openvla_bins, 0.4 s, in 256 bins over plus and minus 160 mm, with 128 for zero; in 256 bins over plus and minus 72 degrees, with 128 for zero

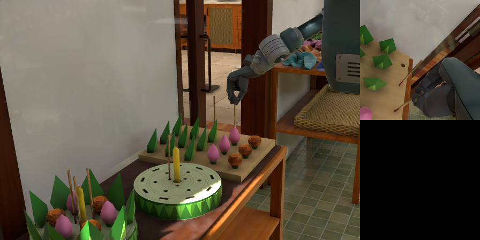R 185 -62 1473, -9 93 36, -71 -31 63, 0, tips 16 44 123, 16 60 126, 4 52 124, -10 40 66, -21 39 59. Base. Camera 601, -4 -94 -34

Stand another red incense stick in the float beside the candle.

128 114 124 128 128 128 1 128 128 128 128 128 128 128 128 128 128 128 128 128 128 128 128 128 128
